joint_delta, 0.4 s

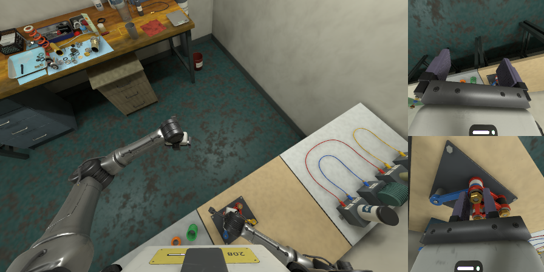R joints -23 30 -55 116 -3 -78 -16, 81 -128 78, 0 0 -100, 97 -23 0, 29. L joints 40 31 -63 108 49 -98 64, 432 121 266, 0 0 -100, 0 -100 0, 94. Torso joints 664. Base. Camera 216 -1 928, 37 0 -93, -1 -100 0

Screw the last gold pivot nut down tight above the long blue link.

R651562310500550498111500 L500500500500500500500500 B500500500
